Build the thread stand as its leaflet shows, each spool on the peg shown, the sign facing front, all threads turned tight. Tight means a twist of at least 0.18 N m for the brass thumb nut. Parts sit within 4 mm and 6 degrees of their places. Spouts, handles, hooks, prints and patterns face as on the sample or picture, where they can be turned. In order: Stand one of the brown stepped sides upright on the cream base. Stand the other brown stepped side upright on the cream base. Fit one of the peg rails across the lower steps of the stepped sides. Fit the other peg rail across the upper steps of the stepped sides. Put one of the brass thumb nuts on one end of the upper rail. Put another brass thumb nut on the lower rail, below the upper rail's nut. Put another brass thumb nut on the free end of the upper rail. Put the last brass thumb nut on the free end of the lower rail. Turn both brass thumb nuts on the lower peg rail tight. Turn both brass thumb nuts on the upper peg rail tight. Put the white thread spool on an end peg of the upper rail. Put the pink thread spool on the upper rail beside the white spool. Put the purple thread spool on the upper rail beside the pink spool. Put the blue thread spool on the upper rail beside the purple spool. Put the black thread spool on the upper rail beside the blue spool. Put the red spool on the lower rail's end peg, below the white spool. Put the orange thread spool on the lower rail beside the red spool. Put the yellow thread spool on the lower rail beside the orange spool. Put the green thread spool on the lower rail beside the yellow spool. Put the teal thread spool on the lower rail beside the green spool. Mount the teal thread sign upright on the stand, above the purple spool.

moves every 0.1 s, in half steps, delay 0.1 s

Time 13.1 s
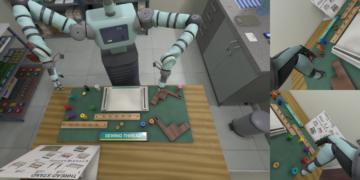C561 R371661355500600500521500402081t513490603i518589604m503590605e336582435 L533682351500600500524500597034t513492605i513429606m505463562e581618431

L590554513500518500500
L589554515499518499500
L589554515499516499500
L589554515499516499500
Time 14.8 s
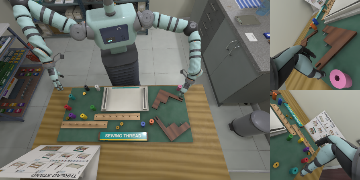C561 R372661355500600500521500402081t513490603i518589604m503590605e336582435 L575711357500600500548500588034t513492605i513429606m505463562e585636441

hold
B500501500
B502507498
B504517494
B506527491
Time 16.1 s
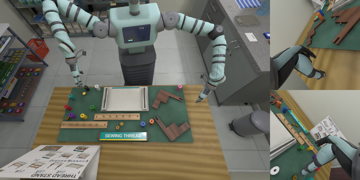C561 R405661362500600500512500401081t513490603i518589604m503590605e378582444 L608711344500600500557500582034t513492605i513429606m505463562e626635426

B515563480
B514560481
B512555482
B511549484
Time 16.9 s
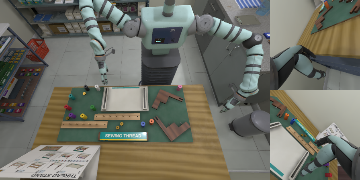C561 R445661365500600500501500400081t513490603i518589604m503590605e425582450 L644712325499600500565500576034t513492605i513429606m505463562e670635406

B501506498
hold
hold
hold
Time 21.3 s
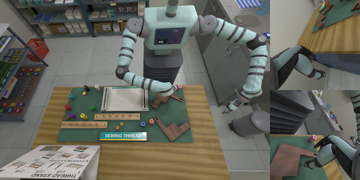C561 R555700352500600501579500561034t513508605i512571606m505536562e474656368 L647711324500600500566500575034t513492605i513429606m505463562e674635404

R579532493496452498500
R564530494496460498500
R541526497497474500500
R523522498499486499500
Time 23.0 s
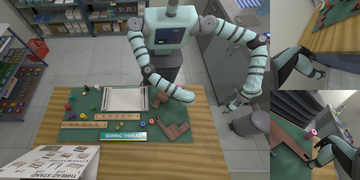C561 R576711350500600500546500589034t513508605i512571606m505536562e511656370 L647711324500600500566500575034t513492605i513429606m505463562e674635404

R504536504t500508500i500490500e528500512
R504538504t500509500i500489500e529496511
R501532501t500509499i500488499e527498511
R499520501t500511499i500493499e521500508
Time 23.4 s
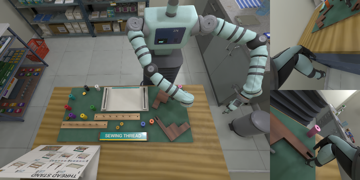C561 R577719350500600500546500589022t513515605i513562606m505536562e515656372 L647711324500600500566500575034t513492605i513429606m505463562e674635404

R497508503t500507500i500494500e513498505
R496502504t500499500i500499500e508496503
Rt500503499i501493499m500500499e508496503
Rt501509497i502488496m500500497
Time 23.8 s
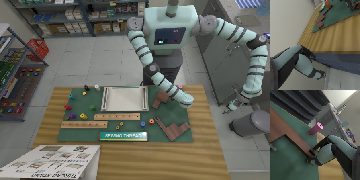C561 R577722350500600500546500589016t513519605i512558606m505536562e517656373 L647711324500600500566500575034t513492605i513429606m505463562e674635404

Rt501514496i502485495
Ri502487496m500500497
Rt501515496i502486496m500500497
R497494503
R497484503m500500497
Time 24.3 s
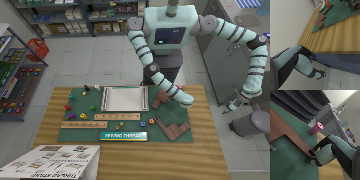C561 R577722350500600500546500589014t513519604i513556605m505537558e517656373 L647711324500600500566500575034t513492605i513429606m505463562e674635404

R496472504
R496454504e478476480
R496440504m500500498e474466475
R493430504e474464478
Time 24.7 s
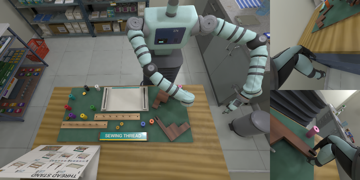C561 R577715350500600500546500589014t513520604i513556605m505537556e513653370 L647711324500600500566500575034t513492605i513429606m505463562e674635404

R494422506
R494420506m500501498
R494424506
R490428507
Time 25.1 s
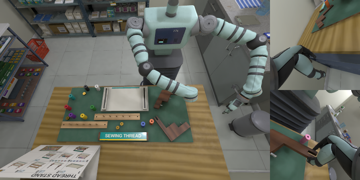C561 R576698351500600500546500589014t513520604i513556605m505537553e507644365 L647711324500600500566500575034t513492605i513429606m505463562e674635404

R481434509
R463444519
R447454528e435472487
R437464533
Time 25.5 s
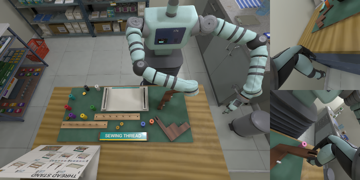C561 R571685353500600499546500589014t513520604i513556605m505538553e499637362 L647711324499600500566500575034t513492605i513429606m505463562e674635404

R434472535
R434480535
R437488533
R447494528
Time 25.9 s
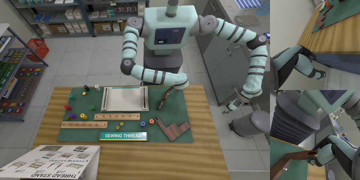C561 R557680361501600499546500589014t513520604i513556605m505538553e482633361 L647711324500600500566500575034t513492605i513429606m505463562e674635404

R460500522
R476502512
hold
hold
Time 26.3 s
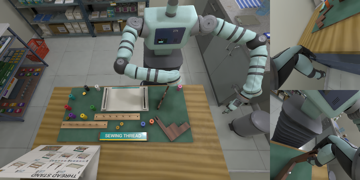C561 R550679364501600500546500589014t513520604i513556605m505538553e472633363 L646711324500600500566500575034t513492605i513429606m505463562e674635404

hold
Rt502523493i503477491m500500501
Rt504532487i506469485
R497500500i506468485
Rt504532487
R499498501m500500499
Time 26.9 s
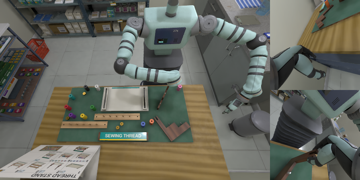C561 R550679364500600500546500589013t513521604i513556605m505538553e472633363 L647711324500600500566500575034t513492605i513429606m505463562e674635404

R499494501i506468484
R497486500
R494476500500502500500
R487464498499506501500
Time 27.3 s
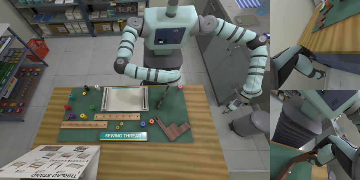C561 R550677364500600500546500589014t513520604i513555605m505537553e472632363 L647711323500600500566500575034t513492605i513429606m505463562e674635404

R482452495499512501500
R472448488499518501500
R458448482499526501500
R447450476500534503500
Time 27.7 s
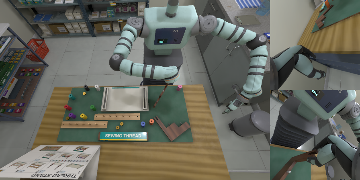C561 R545668361499600499556501583014t513520604i513555605m505537552e467626364 L647711324500600500566500575034t513492605i513429606m505463562e674635404

R438456470498540504500
R433464467498544504500e438466531
R429470466498546504500e436472537
R429476466498546504500e443474538
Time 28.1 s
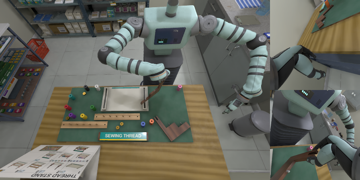C561 R531659354497600499579503561014t513520604i513555605m505537552e453619370 L646711324500600500566500575034t513492605i513429606m505463562e674635404

R427482464497546506500e448480538
R427486464497548506500e450482540
R429492466498548504500
R429488469498548504500
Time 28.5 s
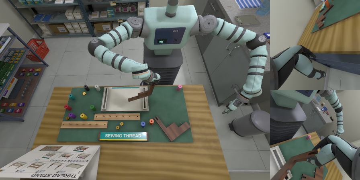C561 R515656346493600500596506529014t513520604i513555605m505537552e440614379 L646711324500600500566500575034t513492605i513429606m505463562e674635404

R427490470500548506500
R426494471497546506500
R427494473497546506500
R427496476498548504500
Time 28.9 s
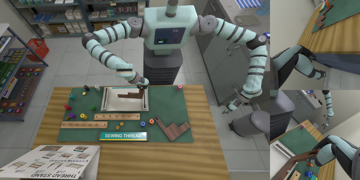C561 R499655339491600502599510492014t513520604i513555605m505537552e431611389 L646711324500600500566500575034t513492605i513429606m505463562e674635404

R427498479498548504500
R424498481498546507500
R424500484498546507500
R424502487497548506500
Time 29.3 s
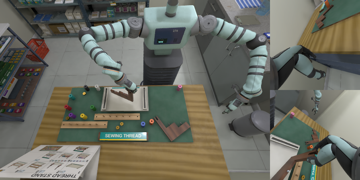C561 R482655333488599505590513457014t513520604i513555605m505537552e425609398 L646711324500600500566500575034t513492605i513429606m505463562e674635404

R424504490497548506500
R422506494498546504500
R421508498498546504500
R421510501498548507500
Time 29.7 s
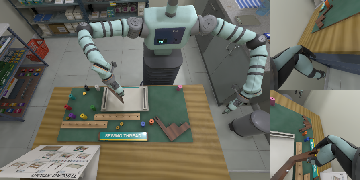C561 R465657331488599508568514428014t513520604i513555605m505537552e421608407 L646711324500600500566500575034t513492605i513429606m505463562e674635404

R421510504498548507500
R422512505498546504500
R423514507498544504500
R429514507498540504500
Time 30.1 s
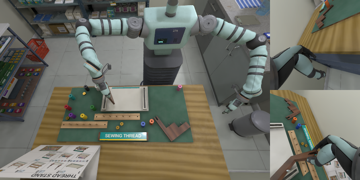C561 R447660332488599511537515408014t514520604i513555605m505537552e418607415 L646711324500600500566500575034t513492605i513429606m505463562e674635404

R436514506498538504500
R445514506498532504500
R453514506500526503500
R466512505500520503500
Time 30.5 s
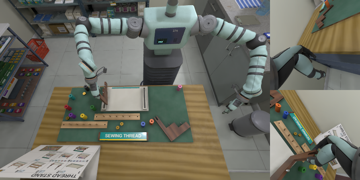C561 R433664333489599513511515402014t514520604i513555605m505537552e417607420 L646711324500600500566500575034t513492605i513429606m505463562e674635404

R476508504500514503500
R484506504500510503500t502533486
R493504504
R497500503500502500500
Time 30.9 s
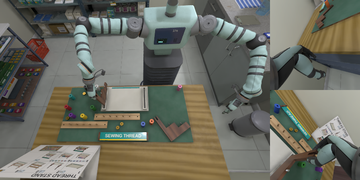C561 R428667333489598514500514401014t513520604i513555605m505537552e417608421 L646711324500600500566500575034t513492605i513429606m505463562e674635404

hold
R500496503
hold
hold
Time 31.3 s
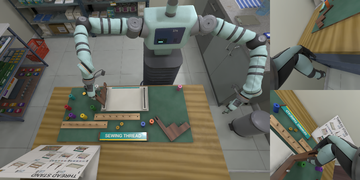C561 R428667333490598514500514401014t513520604i513555605m505537552e417608421 L646711324500600500566500575034t513492605i513429606m505463562e674635404

hold
hold
R503496503
hold
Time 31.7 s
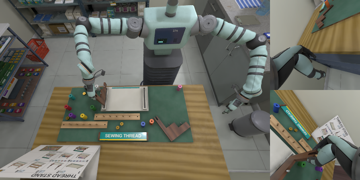C561 R428667333490598514500514401014t513520604i513555605m505537552e417608421 L646711324500600500566500575034t513492605i513429606m505463562e674635404

hold
R501496501
hold
hold
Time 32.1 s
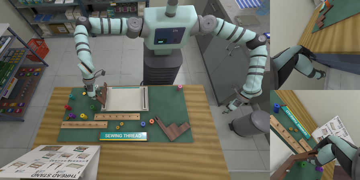C561 R428667333490598514500514401014t513520604i513555605m505537552e417608421 L646711324500600500566500575034t513492605i513429606m505463562e674635404

R500498503
hold
R499500501
R496502501497500500500
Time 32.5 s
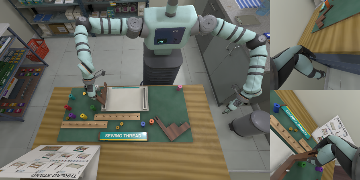C561 R428668333490598514500514401014t513520604i513555605m505537552e417608421 L646711324500600500566500575034t513492605i513429606m505463562e674635404

R494502500
R496502501497500500500
R499504501
R499506501
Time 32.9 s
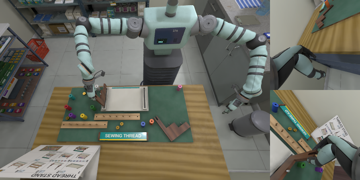C561 R427669332490599512500512401014t513520604i513555605m505537552e416608421 L646711324500600500566500575034t513492605i513429606m505463562e674635404

R499506501
R501504501499500501500
R501502499
R503500497496500501500
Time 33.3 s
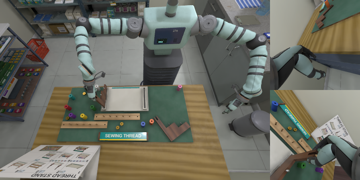C561 R427671332489599511500511401014t513520604i513555605m505537552e416609421 L646711324500600500566500575034t513492605i513429606m505463562e674635404

R506500497493500501500
R507502499491500503500
R506502503493500504500
R504502504493498504500
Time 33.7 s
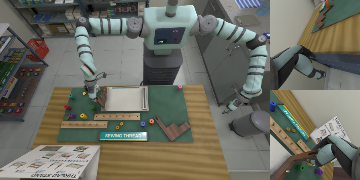C561 R428672331488599506500506400014t513520604i513555605m505537552e416609421 L646711324500600500566500575034t513492605i513429606m505463562e674635404

R506502506494498503500
R504502507494500503500
R503504509494500500500
R501506510494500500500
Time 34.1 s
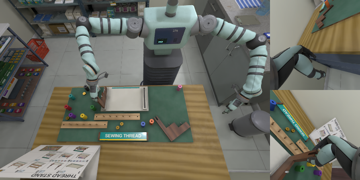C561 R429674332485599502500502400013t512520604i513555605m505537552e416609423 L646711324500600500566500575034t513492605i513429606m505463562e674635404

R501506510494500500500
R500506508
R500502506
hold
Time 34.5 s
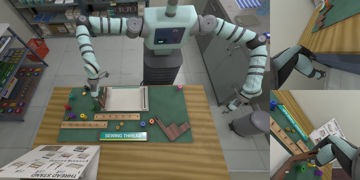C561 R429675333486599499500499400013t512520604i513555605m505537552e416608425 L646711324500600500566500575034t513492605i513429606m505463562e674635404

hold
hold
R499496501
Rt504533486
R500498503
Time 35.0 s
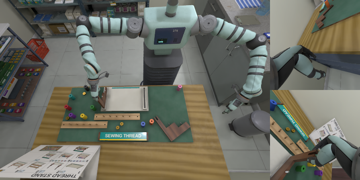C561 R429675333486599499500499400013t512520604i513555605m505537552e416608425 L646711324500600500566500575034t513492605i513429606m505463562e674635404

hold
R500496503
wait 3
R501498501t504528489i505472487
R501500501499502501500t502512497i502488496
R500500503t500499500i500501500
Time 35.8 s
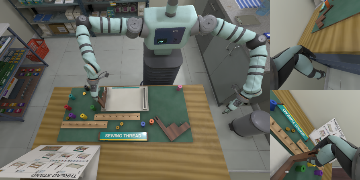C561 R429675333486599499500499400013t513520604i513555605m505537552e416608425 L646711324500600500566500575034t513492605i513429606m505463562e674635404

Ri499501500
Rt500498500i500501500
R500498503t500498500i500501500
R500496503500498500500t500496500i500504500
